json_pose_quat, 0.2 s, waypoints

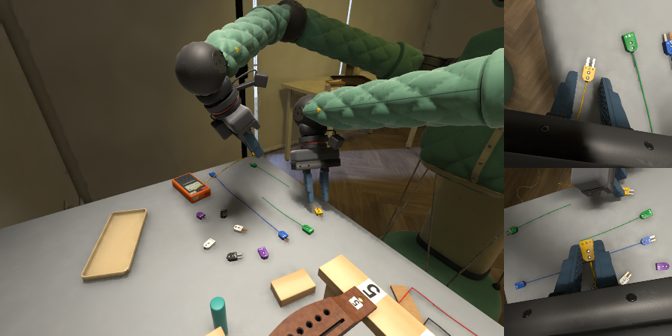R 833 -139 168, -51 0 -86, 0 100 0, 16. L 701 -61 38, 14 43 -89, 95 -31 0, 27. Camera 1074 318 417, -39 -77 -50, -89 46 -2
{"right": {"position": [0.833, -0.139, 0.168], "rotation": [0.262, 0.002, -0.965, 0.000], "gripper": 0.016}, "left": {"position": [0.701, -0.061, 0.038], "rotation": [0.138, -0.787, -0.571, -0.189], "gripper": 0.027}}

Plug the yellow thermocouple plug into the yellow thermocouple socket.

{"right": {"gripper": 0.000}, "left": {"position": [0.703, -0.055, 0.025], "rotation": [0.137, -0.786, -0.572, -0.189]}}
